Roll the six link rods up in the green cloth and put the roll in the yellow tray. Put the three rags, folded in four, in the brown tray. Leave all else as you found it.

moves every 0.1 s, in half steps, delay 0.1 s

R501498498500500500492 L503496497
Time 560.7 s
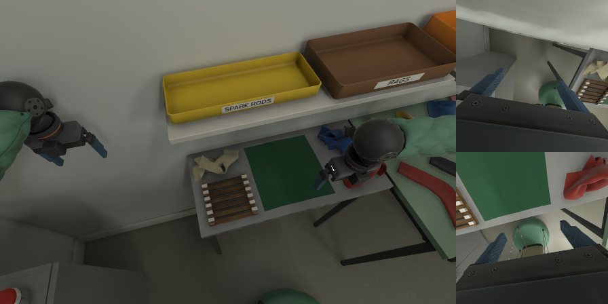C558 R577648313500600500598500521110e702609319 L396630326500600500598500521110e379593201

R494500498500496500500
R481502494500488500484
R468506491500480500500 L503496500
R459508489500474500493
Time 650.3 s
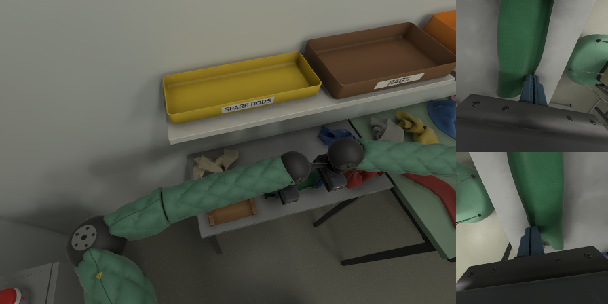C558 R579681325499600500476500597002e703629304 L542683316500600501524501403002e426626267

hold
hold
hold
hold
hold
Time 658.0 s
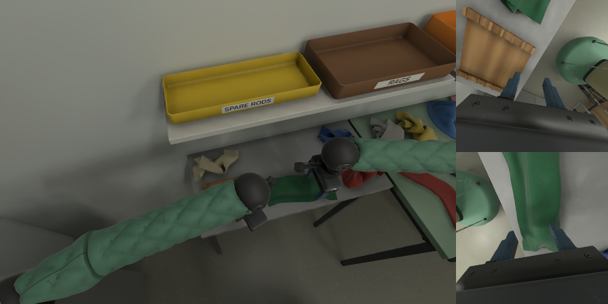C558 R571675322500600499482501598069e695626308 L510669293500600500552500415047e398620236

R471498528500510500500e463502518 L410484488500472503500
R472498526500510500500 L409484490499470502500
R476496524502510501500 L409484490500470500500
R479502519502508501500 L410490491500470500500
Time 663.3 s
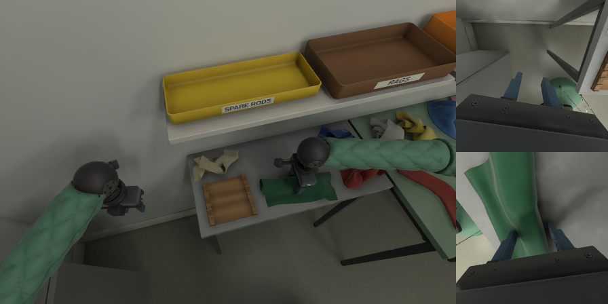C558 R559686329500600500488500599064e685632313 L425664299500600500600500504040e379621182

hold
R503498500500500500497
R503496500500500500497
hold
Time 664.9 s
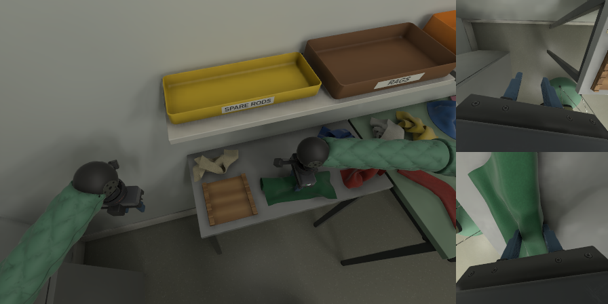C558 R559686329500600500488500599040e685632313 L425664299500600500600500504040e379621182

hold
hold
R501496498500500500497
R501496498500500500497
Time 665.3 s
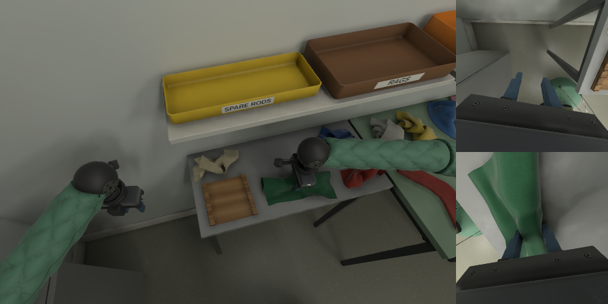C558 R559686329500600500488500599038e685632313 L425664299500600500600500504040e379621182

R501498498500500500497
hold
R503498500500500500497
hold
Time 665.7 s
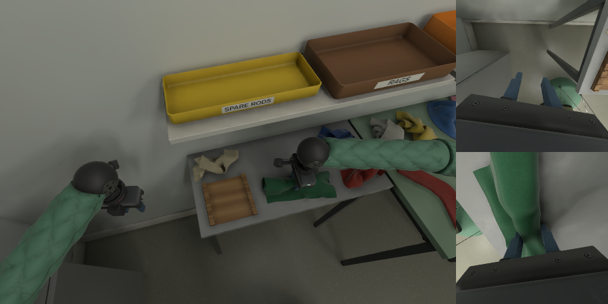C558 R559686329500600500488500599035e685632313 L425664299500600500600500504040e379621182

R503498500500500500497
hold
R503498497500500500497
R503498497500500500497
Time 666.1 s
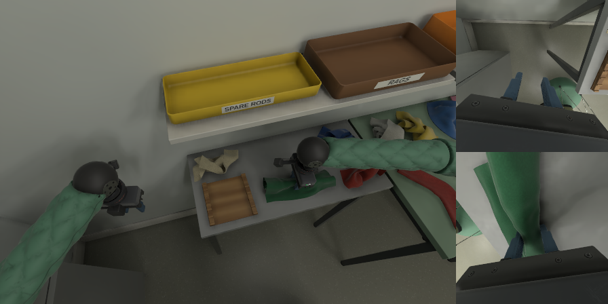C558 R559686329500600500488500599033e685632313 L425664299500600500600500504040e379621182

R501498498500500500497
R501498498500500500497
R501500498500500500497
R503500500500500500497
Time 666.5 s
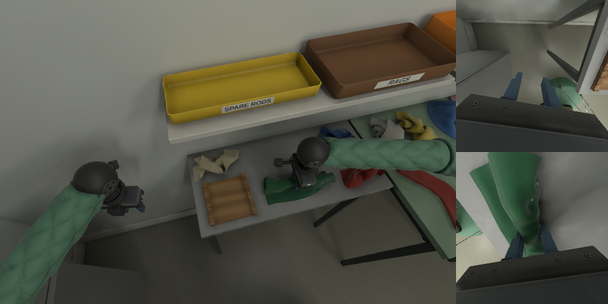C558 R559686329500600500488500599032e684632313 L425664299500600500600500504040e379621182

hold
R503500500500500500497
hold
R501502498499500502500
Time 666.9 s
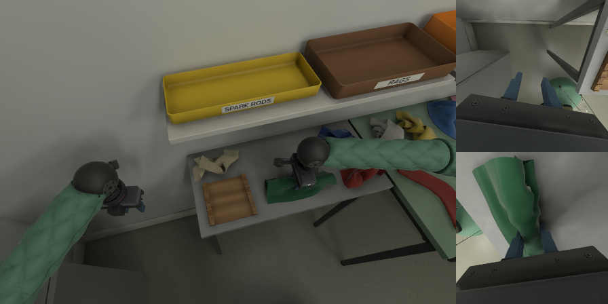C558 R559685329501600500488500599032e684632313 L425664299500600500600500504040e379621182

R501502498499500502497
hold
R501500498500500500497
R501500498500500500497
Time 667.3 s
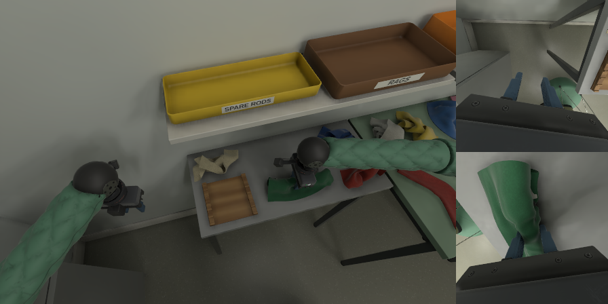C558 R559686329500600500489500599031e685632313 L425664299500600500600500504040e379621182

R501500498500500500497
hold
R503500497499498502497
R501500498499498502497
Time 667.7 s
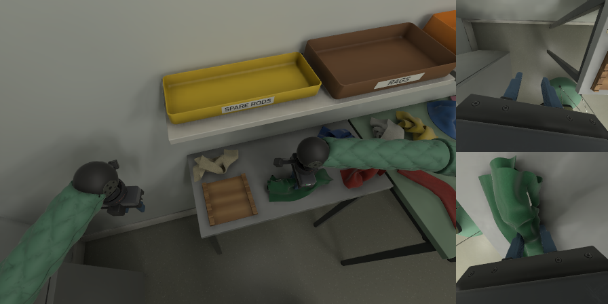C558 R559686329500600500489500599031e685632313 L425664299500600500600500504040e379621182

R503500500500500500497
R501500498500500500497
R501500498499500502497
R501500498499500502497
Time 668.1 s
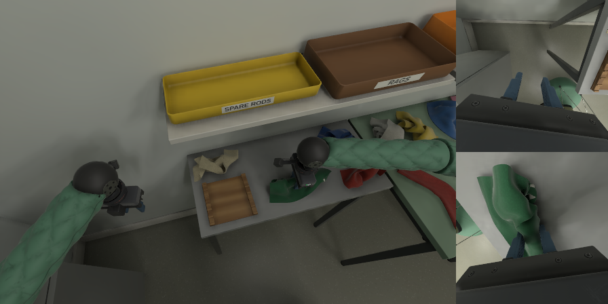C558 R559685329500600500488500599029e685632313 L425664299500600500600500504040e379621182

R503502500500500500497
hold
R501502498500500500497
hold
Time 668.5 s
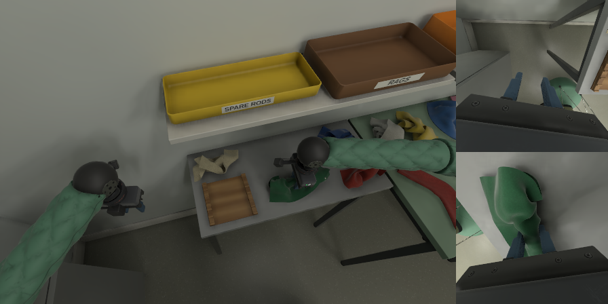C558 R559686329500600500488500599028e685632313 L425664299500600500600500504040e379621182

R503500500500500500497
hold
R503502500500500500497
R501502498
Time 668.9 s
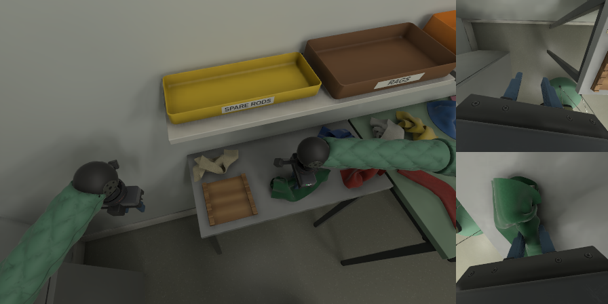C558 R559685329500600500488500599027e685632313 L425664299500600500600500504040e379621182

R501502498499500502497
R501502498499500502497
R503504500502500501497
R503502500502500501497
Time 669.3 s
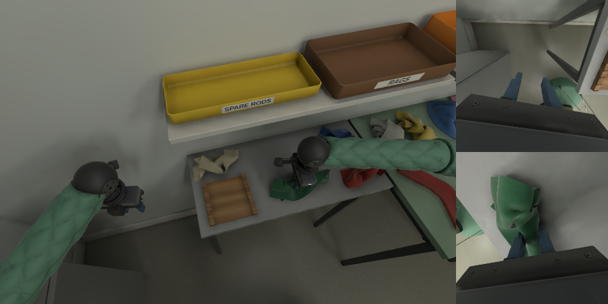C558 R559685329500600499488501599026e685632313 L425664299500600500600500504040e379621183

R503502500500500500497
R501502498500500500497
R501500498500500500497
R501500498500500500497 L501496498
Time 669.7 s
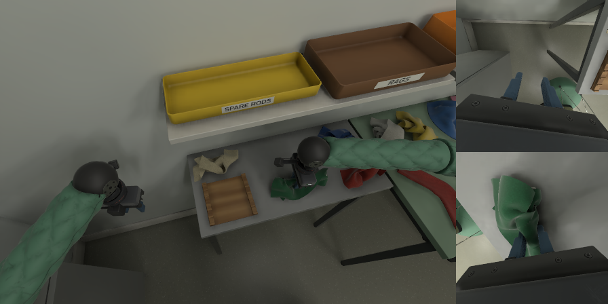C558 R559686329500600500488500599023e685632313 L425664299500600500600500504040e379621182

R501500498500500500497
R501502498500500500497
R501502498500500500497
R501500498500500500497
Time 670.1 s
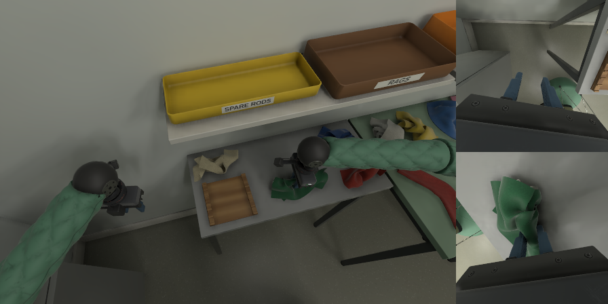C558 R559686329500600500488500599021e685632313 L425664299500600500600500504040e379621182

R501500498500500500497
R501500498500500500497
R501500498502500501497
hold
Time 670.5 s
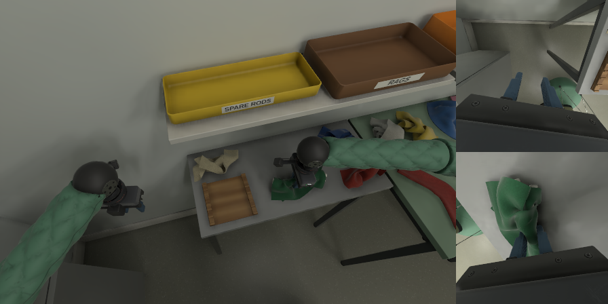C558 R559686329500600500488500599020e685632313 L425664299500600500600500504040e379621182

hold
R503500497500502500497
hold
R501502498
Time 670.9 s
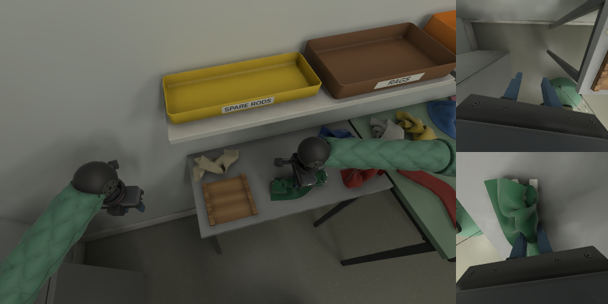C558 R559685329500600500488500599020e685632313 L425664299500600500600500504040e379621182

hold
hold
hold
hold
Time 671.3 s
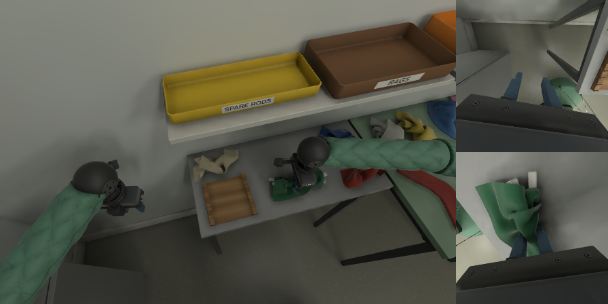C558 R559686329500600500488500599020e685632313 L425664299500600500600500504040e379621182

hold
R501500498500500500497
R501498498500500500497
hold
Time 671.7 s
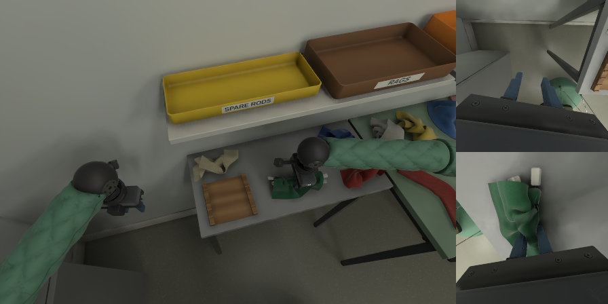C558 R559686329500600500489500599021e685632313 L425664299500600500600500504040e379621182

hold
hold
hold
hold
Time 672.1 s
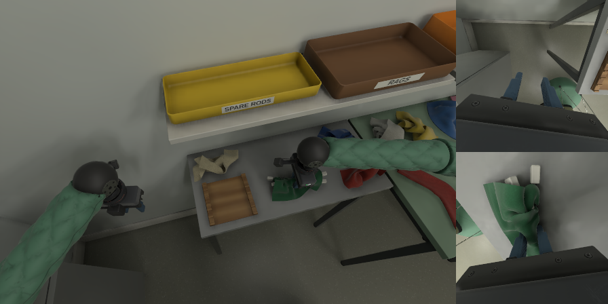C558 R559686329500600500489500599021e685632313 L425664299500600500600500504040e379621182

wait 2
R501500498500500500540
R501500498500500500540
R501500498500500500540
R501500498500500500535
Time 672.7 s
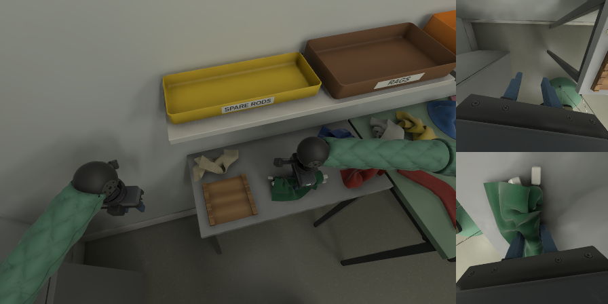C558 R559686329500600500489500599053e684632313 L425664299500600500600500504040e379621182

hold
hold
hold
hold
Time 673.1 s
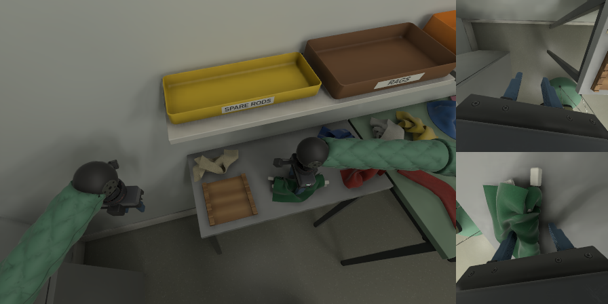C558 R559686329501600500489500599066e684632313 L425664299500600500600500504040e379621182

hold
hold
R504490498
R504482498500500503503
R504476498500500503503
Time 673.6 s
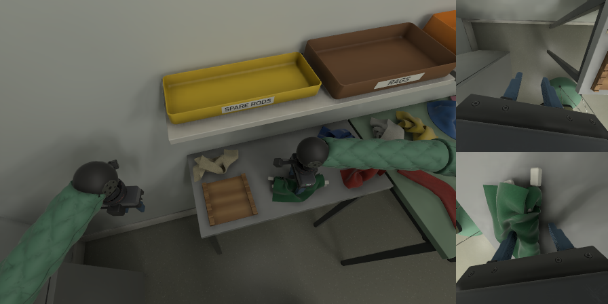C558 R560685329500600500489500599066e685632313 L425664299500600500600500504040e379621182

R505476497500500500500e492488503
R505472497e495482503
R505472497
R505470497
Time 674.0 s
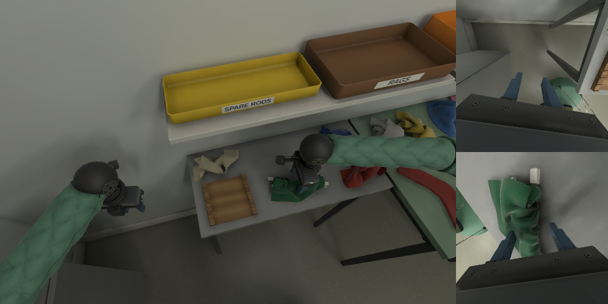C558 R560680329500600500489500599069e686628313 L425664299500600500600500504040e379622182

R507476495
R511476496500498500500
R518478494
R526478494500498500500
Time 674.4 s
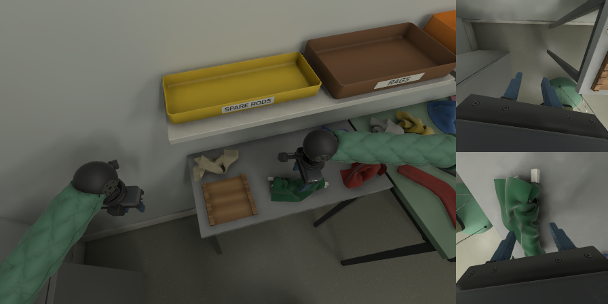C558 R562675329500600500488500599069e687626312 L425664299500600500600500504040e379622182

R533476492500496500500
R539478492500494500500
R542480488500494500500
R545480488500494500500
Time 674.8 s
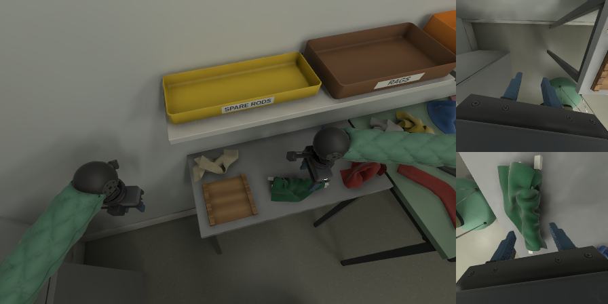C558 R567672327500600500485500599069e692625310 L425664299500600500600500504040e379622182

R546480490500494500500
R543482490500494500500
R538486490
R531488492500496500500
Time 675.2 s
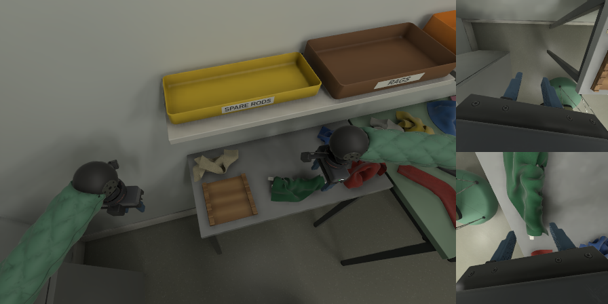C558 R577668325500600500481500598069e702624304 L425664299500600500600500504040e379622182

R524490494
R514492496e505494497
hold
hold
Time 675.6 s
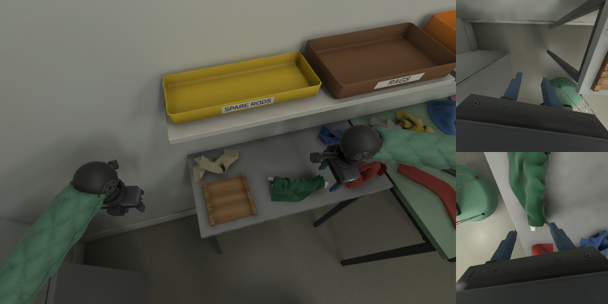C558 R581666324500600500479500598069e705623303 L425664299500600500600500504040e379621182

hold
R505500504498500506497 L521496497e503514518
R509502508497500513497 L541498496e503514524
R511506512497500519497 L556500493e505506528
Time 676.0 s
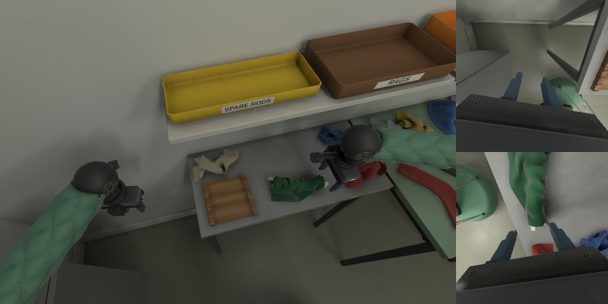C558 R581667325497600499479500598066e707625301 L428665299500600500600500504040e379623184

R511504515497500521500 L563498491502502501500
R511508515495500524497 L571502488
R511504518495500527500 L574502490500502500500
R513508519494500529497 L579504491
